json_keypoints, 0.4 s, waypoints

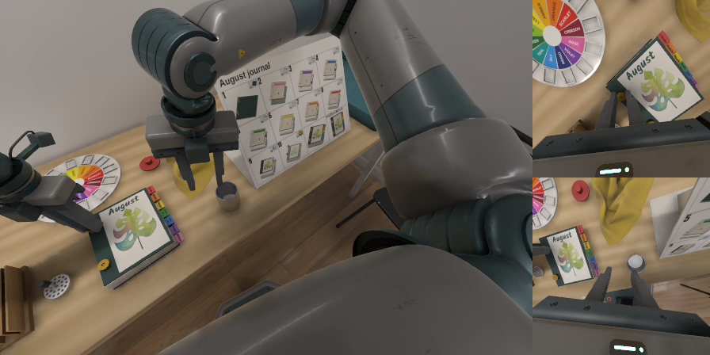R 402 -29 142, 10 10 -99, -19 -97 -12, 46. L 472 251 50, 0 0 -100, -41 -91 0, 20. Base. Head -27 54. Camera 120 -32 503, 52 -26 -81, -45 -89 0
{"right": {"points": [389.7, -40.6, 261.1, 408.1, 3.0, 146.1, 395.3, -60.8, 138.5]}, "left": {"points": [472.4, 250.8, 170.3, 463.9, 232.1, 50.3, 480.4, 269.0, 50.2]}, "base": [0.0, 0.0, 0.000], "head": [-0.466, 0.943]}

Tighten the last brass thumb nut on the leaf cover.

{"right": {"points": [389.8, -41.5, 261.0, 408.1, 2.3, 146.0, 395.4, -61.6, 138.3]}, "left": {"points": [471.7, 250.8, 168.0, 464.3, 243.8, 48.0, 478.8, 257.5, 48.0]}, "base": [0.0, -0.1, -0.001], "head": [-0.460, 0.942]}
